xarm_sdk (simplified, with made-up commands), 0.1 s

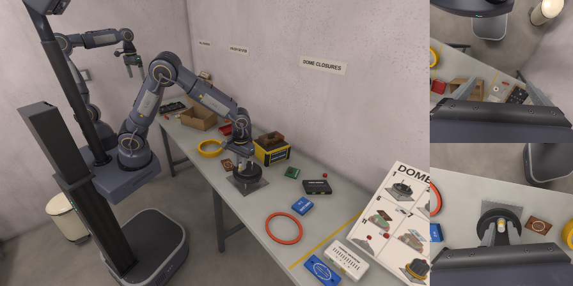R 282 -593 973, 0 0 -100, 13 99 0, 26. L 397 194 1234, 0 0 -100, 0 100 0, 110. Base. Camera -327 -957 1548, 65 53 -54, 60 -80 -7
right.set_servo_cartesian([282.4, -593.1, 972.6, -180.0, 0.1, 172.3])
right.set_gripper_position(199)
left.set_servo_cartesian([397.1, 194.0, 1234.2, 179.9, -0.1, -180.0])
left.set_gripper_position(850)
base.move(0.0, 0.0, 0.0)

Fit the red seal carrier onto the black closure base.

right.set_servo_cartesian([281.5, -592.8, 980.1, -179.9, 0.2, 172.3])
left.set_servo_cartesian([397.2, 193.9, 1234.1, 180.0, 0.0, -180.0])
